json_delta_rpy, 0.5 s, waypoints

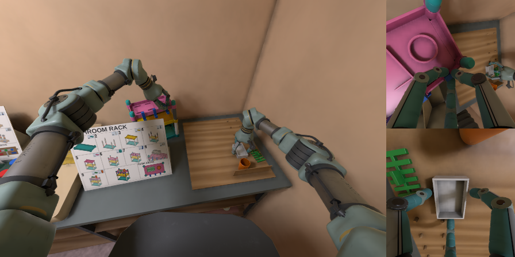R 626 -259 33, 0 0 -100, 33 94 0, 84, tips 0 -49 146, 43 25 147, -43 25 147. L 723 171 262, 28 -37 -89, 44 -77 46, 8, tips 0 10 146, 12 -6 147, -12 -5 147. Base. Head 2 43. Camera 111 2 673, 73 2 -69, 3 -100 0

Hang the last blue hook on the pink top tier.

{"right": {"position": {"x": 0.0, "y": 0.4, "z": 0.1}, "grip": 0.47, "thumb": {"thumb_x": 0.0, "thumb_y": 9.5, "thumb_z": 0.0}, "index": {"index_x": -7.1, "index_y": -4.8, "index_z": 0.0}, "middle": {"middle_x": 7.1, "middle_y": -4.8, "middle_z": 0.0}}, "left": {"position": {"x": 0.5, "y": 0.6, "z": -0.9}, "grip": 0.16, "thumb": {"thumb_x": 0.0, "thumb_y": 9.2, "thumb_z": -0.2}, "index": {"index_x": 3.4, "index_y": -3.5, "index_z": -0.1}, "middle": {"middle_x": -5.6, "middle_y": -4.5, "middle_z": -0.1}}}
